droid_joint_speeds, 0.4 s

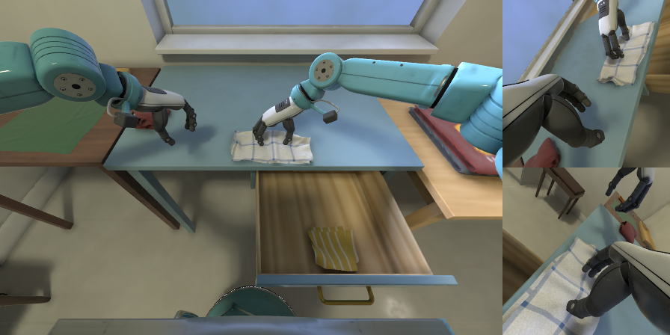R joints 107 28 -102 77 122 -53 -51, 582 -68 820, 0 -2 -100, 3 100 -2, 57, tips 16 11 124, 21 83 126, 4 83 125. L joints 116 57 -98 119 77 -56 32, 536 178 897, 0 0 -100, -82 57 0, 47, tips 16 -16 124, 21 -78 125, 4 -77 125. Torso joints 169. Base. Head 0 54. Camera 204 0 1210, 58 0 -81, 0 -100 0

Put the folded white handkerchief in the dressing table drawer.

[-0.11, -0.05, 0.01, -0.09, -0.03, 0.02, -0.08, 0.40, 0.000, 0.000, 0.000, 0.000, 0.000, 0.000, 0.000, 0.000, 0.000, 0.00, 0.00, 0.00, -0.01, 0.01, 0.01, -0.01, 0.51, 0.000, 0.000, 0.000, 0.000, 0.000, 0.000, 0.000, 0.000, 0.000, 0.000, 0.000, 0.000, 0.000, 0.00, 0.00]
